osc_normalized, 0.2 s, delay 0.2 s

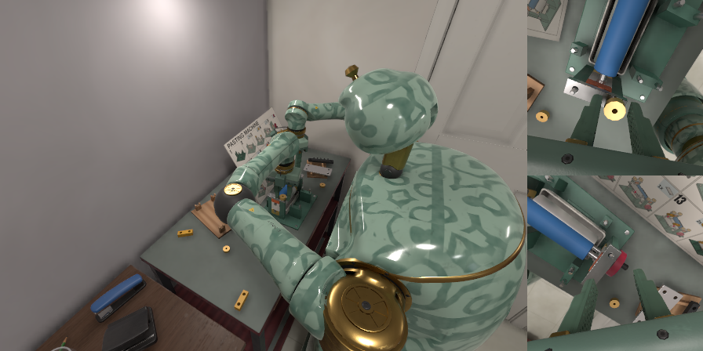R 421 -349 951, 0 1 -100, 75 -66 -1, 44. L 390 -170 922, 0 0 -100, -99 -14 0, 32. Base. Camera 125 425 1514, 40 -69 -61, -88 -48 -3

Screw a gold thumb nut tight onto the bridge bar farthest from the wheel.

[0.000, 0.000, 0.000, 0.000, 0.000, 0.000, 0.20, 0.005, -0.001, -0.001, -0.011, 0.002, 0.722, 0.42, 0.000, 0.000, 0.000]
